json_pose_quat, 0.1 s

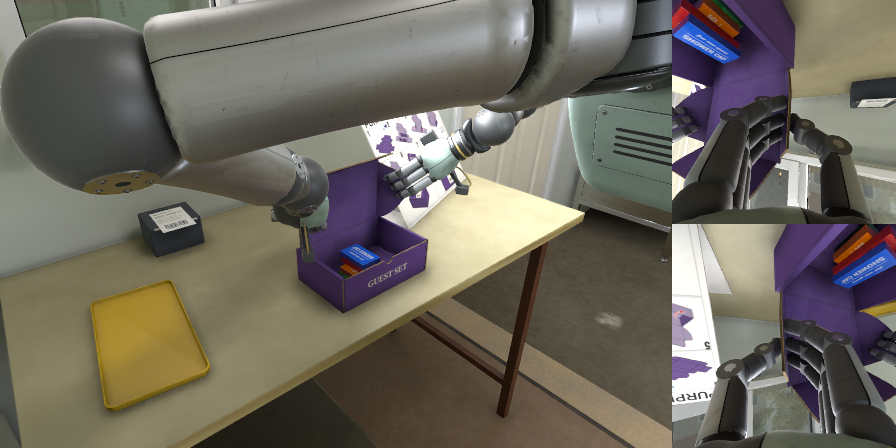R 554 -38 168, 66 44 -61, -56 83 -2, 0, tips 0 -8 142, 23 7 145, 0 8 145, -23 8 146. L 545 219 167, 68 -40 -61, 51 86 1, 0, tips 0 10 144, 23 -4 145, 0 -6 145, -23 -6 146. Base. Camera -101 609 544, 72 -52 -46, -60 -80 -2
{"right": {"position": [0.554, -0.038, 0.168], "rotation": [0.424, -0.268, 0.856, 0.124], "gripper": 0.000, "thumb": [0.000, -0.008, 0.142], "index": [0.023, 0.007, 0.145], "middle": [0.000, 0.008, 0.145], "ring": [-0.023, 0.008, 0.146]}, "left": {"position": [0.545, 0.219, 0.167], "rotation": [0.426, 0.238, 0.866, -0.113], "gripper": 0.000, "thumb": [0.000, 0.010, 0.144], "index": [0.023, -0.004, 0.145], "middle": [0.000, -0.006, 0.145], "ring": [-0.023, -0.006, 0.146]}, "base": [0.000, 0.000, 0.000]}

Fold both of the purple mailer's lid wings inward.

{"right": {"position": [0.543, -0.024, 0.164], "rotation": [0.442, -0.251, 0.854, 0.113], "thumb": [0.000, 0.009, 0.134], "index": [0.023, -0.002, 0.141], "middle": [0.000, -0.002, 0.141], "ring": [-0.023, -0.004, 0.140]}, "left": {"position": [0.535, 0.202, 0.164], "rotation": [0.443, 0.220, 0.863, -0.100], "thumb": [0.000, -0.011, 0.132], "index": [0.023, 0.007, 0.140], "middle": [0.000, 0.005, 0.140], "ring": [-0.023, 0.005, 0.141]}}
